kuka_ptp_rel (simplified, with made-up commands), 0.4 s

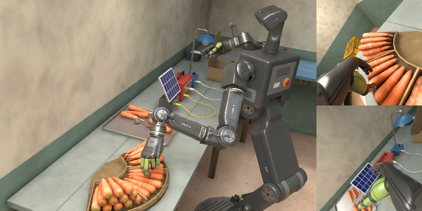R joints 82 33 -62 138 -133 91 -30, 415 10 388, 30 82 -49, 86 -45 -24, 96, tips 15 -12 123, 21 106 124, 4 106 125, -13 107 122, -28 104 102. L joints -33 32 72 97 7 -99 52, 12 717 92, -14 -8 -99, 44 -90 1, 33, tips 15 -22 125, 24 -71 126, 7 -69 125, -10 -41 58, -22 -40 53. Torso joints 462. Base. Camera -881 1528 915, 67 -62 -41, -64 -76 9

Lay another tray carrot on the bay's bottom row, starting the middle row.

L: PTP_REL {A1 -2.81, A2 -2.23, A3 5.28, A4 10.52, A5 8.47, A6 1.20, A7 -10.07}
L: GRIP(34.0)
L: SET_ring({ring_x 0.0, ring_y -0.5, ring_z 3.4})
L: SET_little({little_x 0.5, little_y 0.6, little_z 4.5})
